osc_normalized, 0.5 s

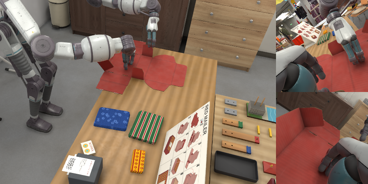R 733 -33 22, 0 0 -100, 3 100 0, 43, tips 22 24 152, 30 88 154, 6 87 154. L 834 139 103, 8 -24 -97, -29 92 -25, 26, tips 26 -43 150, 30 -89 154, 6 -90 154. Base. Camera 1076 -1406 1050, -14 73 -66, 97 25 8

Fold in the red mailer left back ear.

[0.000, 0.000, 0.000, 0.000, 0.000, 0.000, 0.53, -0.001, 0.009, 0.004, 0.000, 0.000, 0.000, 0.000, 0.000, 0.000, 0.004, 0.209, -0.023, -0.188, -0.072, 0.047, 0.22, -0.019, 0.093, 0.014, 0.000, 0.000, 0.000, 0.000, 0.000, 0.000, 0.000, 0.000, 0.000]
